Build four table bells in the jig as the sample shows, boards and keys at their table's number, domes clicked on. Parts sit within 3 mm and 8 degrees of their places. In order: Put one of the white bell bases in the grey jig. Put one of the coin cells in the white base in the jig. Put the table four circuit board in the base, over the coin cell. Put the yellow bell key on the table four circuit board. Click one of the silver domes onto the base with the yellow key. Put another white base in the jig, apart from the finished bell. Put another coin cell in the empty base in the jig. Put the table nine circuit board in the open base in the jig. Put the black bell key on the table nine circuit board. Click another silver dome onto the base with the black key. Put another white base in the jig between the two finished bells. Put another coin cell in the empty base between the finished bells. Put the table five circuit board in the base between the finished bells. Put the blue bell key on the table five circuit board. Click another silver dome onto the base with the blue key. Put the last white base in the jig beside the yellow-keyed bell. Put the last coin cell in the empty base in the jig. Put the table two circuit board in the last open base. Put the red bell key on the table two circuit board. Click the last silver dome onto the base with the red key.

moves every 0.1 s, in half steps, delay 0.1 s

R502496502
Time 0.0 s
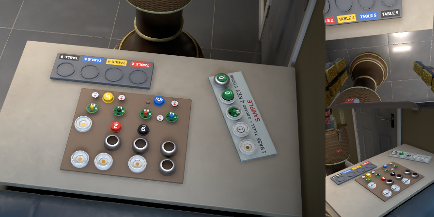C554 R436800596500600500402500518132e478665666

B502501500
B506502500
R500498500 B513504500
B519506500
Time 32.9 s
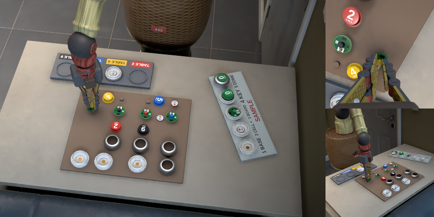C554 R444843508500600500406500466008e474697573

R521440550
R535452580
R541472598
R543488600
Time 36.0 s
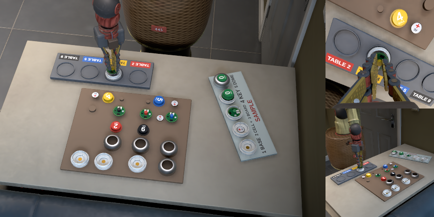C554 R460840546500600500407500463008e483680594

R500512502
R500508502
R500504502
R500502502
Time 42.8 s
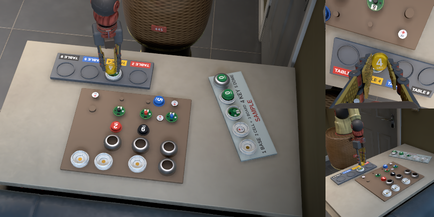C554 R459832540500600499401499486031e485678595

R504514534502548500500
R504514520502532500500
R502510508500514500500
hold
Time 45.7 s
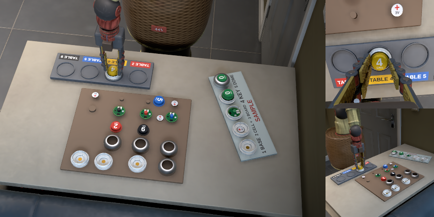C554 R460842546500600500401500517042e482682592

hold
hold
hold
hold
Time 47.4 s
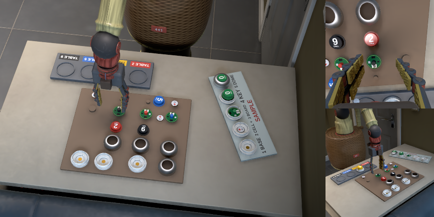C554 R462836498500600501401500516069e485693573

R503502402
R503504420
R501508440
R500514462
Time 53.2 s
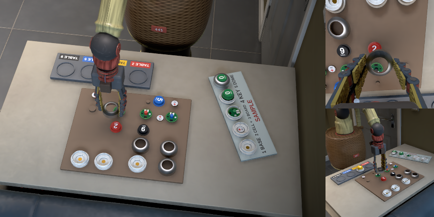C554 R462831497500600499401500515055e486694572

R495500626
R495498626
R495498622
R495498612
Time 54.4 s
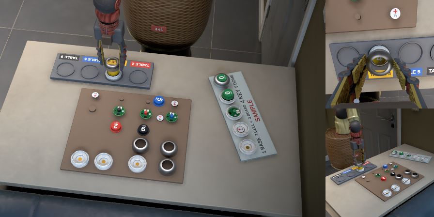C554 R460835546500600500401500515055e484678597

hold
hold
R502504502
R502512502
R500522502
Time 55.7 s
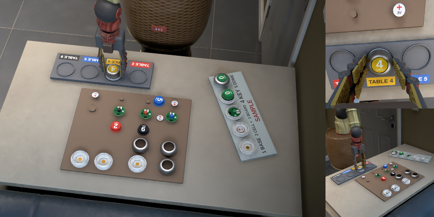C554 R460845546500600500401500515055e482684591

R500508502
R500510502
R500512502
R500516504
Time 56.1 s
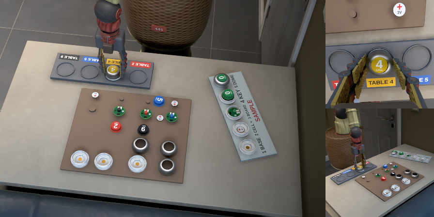C554 R460845546500600499401500515055e481684591

R500520504
hold
hold
R500510502
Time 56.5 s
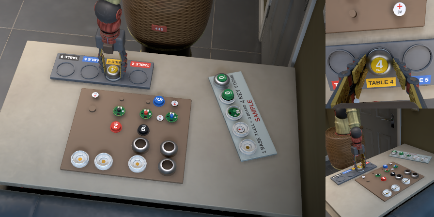C554 R460846546500600500401500515055e481685590

R500504502
R500502502
hold
hold
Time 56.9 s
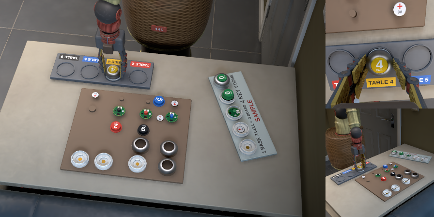C554 R460846546500600500401500515055e481685591

R500496502
hold
hold
hold
R500498502500500500511
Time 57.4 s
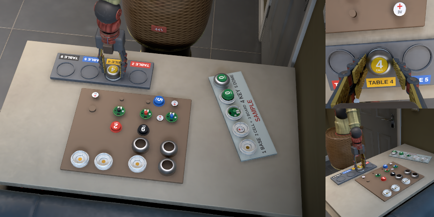C554 R460846546500600500401500515055e481684591

hold
hold
hold
hold
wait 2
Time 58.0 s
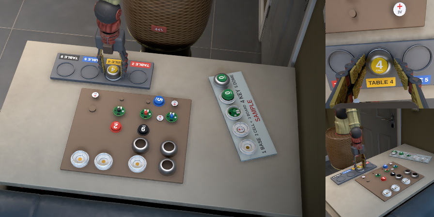C554 R460846546500600500401500515065e481684591

hold
R500492502
R500484502
R500470494
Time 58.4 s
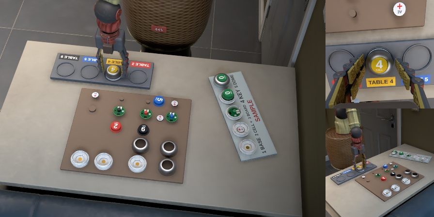C554 R460845546500600500401500515066e482684591

R500454478
R497450452
R497466414
R495484388500500500500
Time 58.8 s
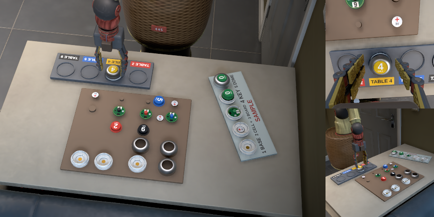C554 R460837539500600500401500515066e484681593

R495494374
R495496376
R495496378
R495496378
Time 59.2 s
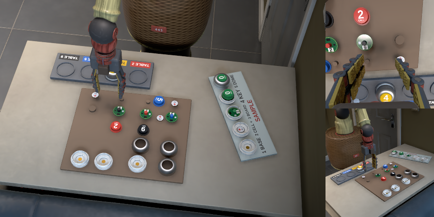C554 R459836513500600501401500515066e484688581

R495496378
R495498378
R495498376
R495498380
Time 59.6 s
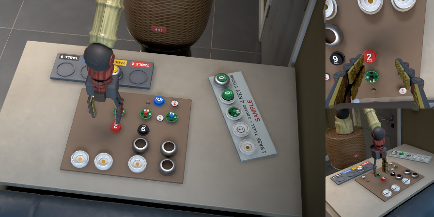C554 R458836487500600501401500515066e483700567

R495498390
R495500406
R497502424
R497506442
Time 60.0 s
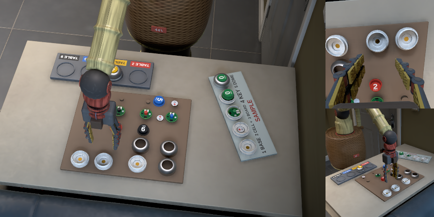C554 R457836464500600501401500515066e482715554

R498510462
R498512480
R498510494
R498506500
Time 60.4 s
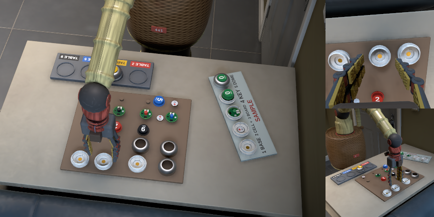C554 R457839456500600501401500515066e482725549

R500502502
hold
hold
hold
R498502504500500500494
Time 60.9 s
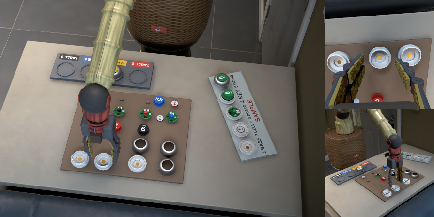C554 R457840456500600500401500515066e482726549

R498508504
R500516504
R500520504
R500520504
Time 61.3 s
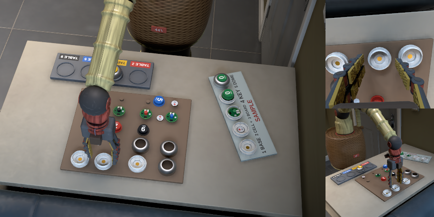C554 R457843456500600500401500515064e482728549

R500516502
R500510502
R500506502
hold
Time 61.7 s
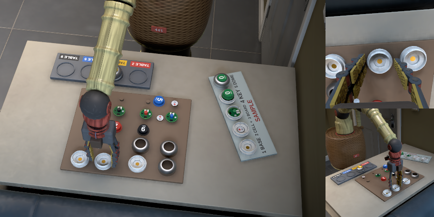C554 R457847456500600500401500515060e482730548

R500498504
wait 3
R500496502500500500480
hold
hold
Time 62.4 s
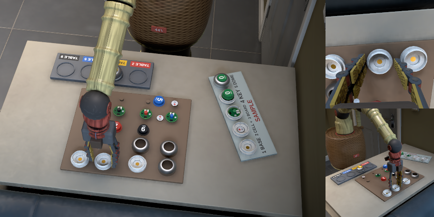C554 R457847456500600500401500515060e482730548

hold
hold
hold
hold
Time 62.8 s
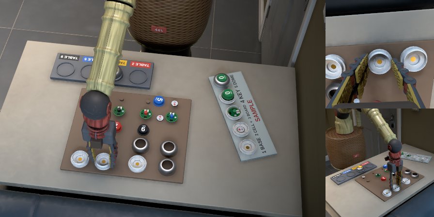C554 R457847456500600500401500515048e482731548

hold
R500496504500500500492
hold
R500490502
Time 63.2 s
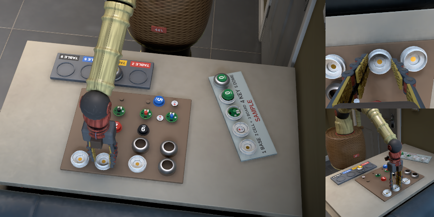C554 R457847456500600500401500515047e482731548

R500476502
R496456508
R492436518
R482434546
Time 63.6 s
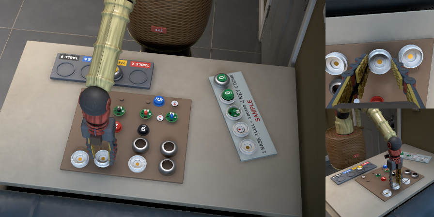C554 R457842457500600500401500515047e482727549

R467448582
R455470610
R449486621
R449494621
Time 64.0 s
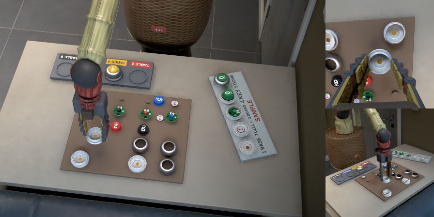C554 R449833474500600499401500515047e479710559

R449498621
R451498619
R451498621
R451496621
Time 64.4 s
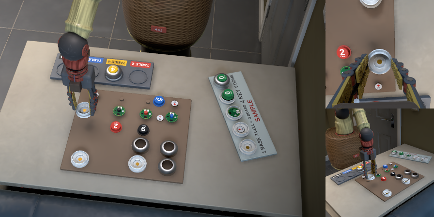C554 R439833499500600499401500515047e474698572

R451496619500500500500
R451496619
R453498621
R455496614
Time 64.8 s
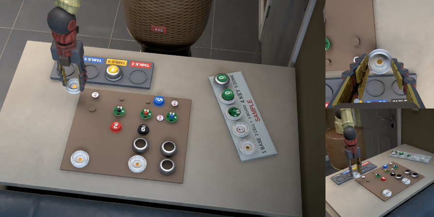C554 R428833524500600499401500515047e469690585

R459498604
R463498588
R471504574
R479506554
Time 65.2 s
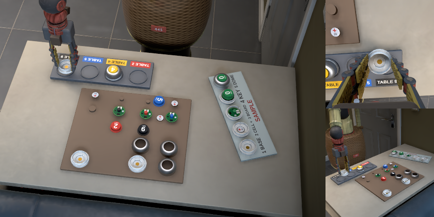C554 R419834545500600499401501515047e464685596

R488510536
R494510520
R498510510
R500504502
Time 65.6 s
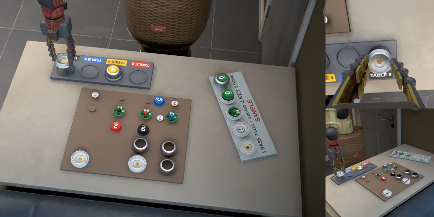C554 R416836552500600500401500515047e462685599

R502500502
hold
R504498502
hold
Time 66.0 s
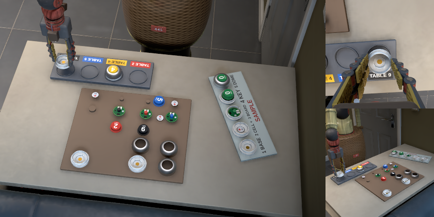C554 R416837552500600500401500515047e461686599

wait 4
R504496502
hold
hold
hold
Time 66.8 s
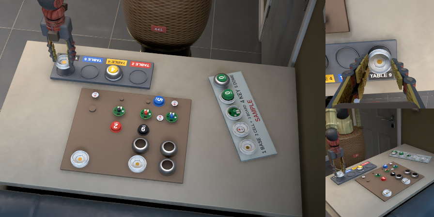C554 R417837552500600500401500515047e461686599

R502502500
R502510500
R502518502
R502522502
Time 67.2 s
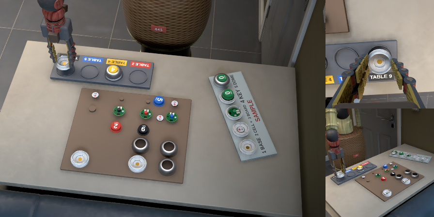C554 R417839551500600500401500515047e461687598

R502522502
R502518502
R504512502
R504508502
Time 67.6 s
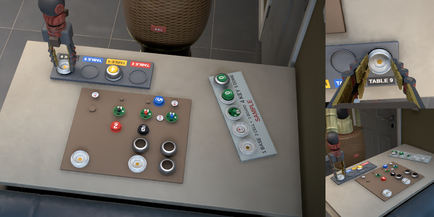C554 R417844552500600500401500515047e459690596

R502506502
R502504502
hold
R502498500
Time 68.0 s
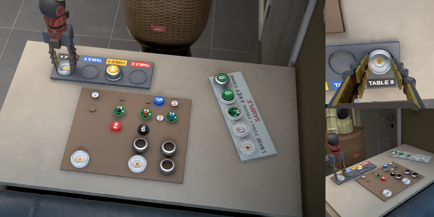C554 R417846552500600500401500515047e458691596

hold
hold
R502496502500500500510
R502496502500500500509
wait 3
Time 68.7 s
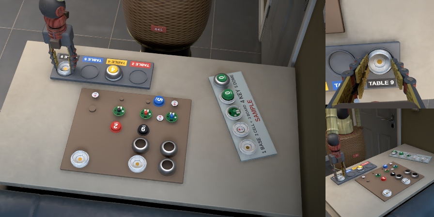C554 R417846552500600500401500515050e458691595

hold
R502494502
R502484502
R506468498
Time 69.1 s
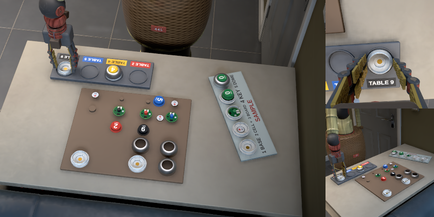C554 R417846552500600500401500515057e458691596

R520456482
R542452462
R565464435
R583480417500498500500
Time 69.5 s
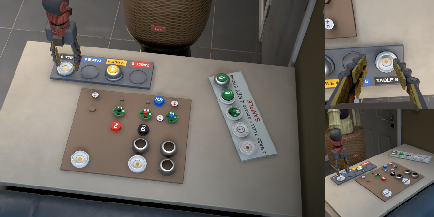C554 R422837546500600500401500515057e463687596

R585492415
R577498423
R563502437
R551504451
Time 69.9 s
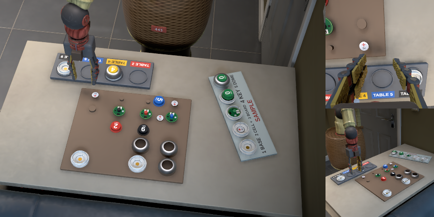C554 R439836529499600500401499514057e472687588

R536510466
R522514478
R510514492
R504508498
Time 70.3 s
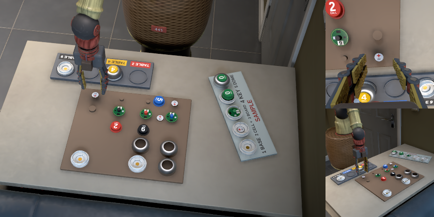C554 R446839522500600500401500514057e476690583

R500504502500498500500
hold
hold
hold
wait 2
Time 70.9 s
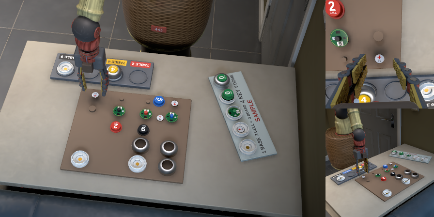C554 R446841522500600500401500513057e476691582

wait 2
R500504504500500500478
R500510504
R500518504
R502520502
R502522502
